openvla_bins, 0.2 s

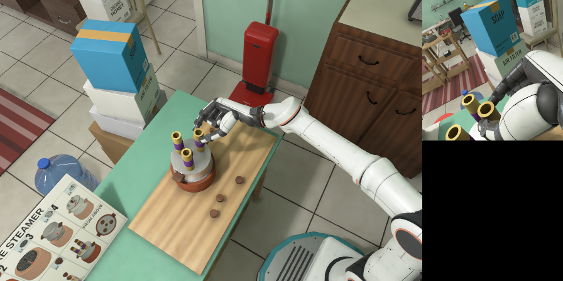R -34 -24 951, -73 60 33, -42 -77 48, 13, tips 22 43 176, 22 90 177, 9 64 89, -14 61 80, -31 59 72. Camera 1090, -5 -50 -87

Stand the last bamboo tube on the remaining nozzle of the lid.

128 130 131 128 128 128 0 128 128 128 128 128 128 128 128 128 128 128 128 128 128 128
